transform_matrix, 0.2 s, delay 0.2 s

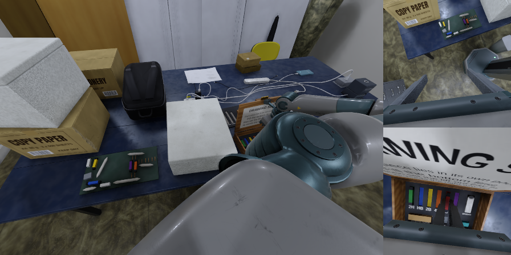R 142 -666 788, 0 0 -100, -48 -88 0, 11. L 373 414 1114, 21 -21 -95, -71 -70 0, 128. Base. Head -45 52. Camera 105 -54 1450, 44 -44 -78, -70 -71 0
right matrix: 0.878 -0.478 -0.003 0.142 -0.478 -0.878 0.005 -0.666 -0.005 -0.003 -1.000 0.788; gripper: 0.011
left matrix: 0.670 -0.712 0.210 0.373 -0.679 -0.702 -0.215 0.414 0.301 0.001 -0.954 1.114; gripper: 0.128
base: 0.000 0.000 0.000
head: -0.779 0.901

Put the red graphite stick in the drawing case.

right matrix: 0.879 -0.478 -0.002 0.142 -0.478 -0.879 0.003 -0.666 -0.003 -0.002 -1.000 0.776; gripper: 0.009
left matrix: 0.670 -0.712 0.211 0.372 -0.679 -0.702 -0.215 0.414 0.301 0.001 -0.954 1.114
head: -0.776 0.899
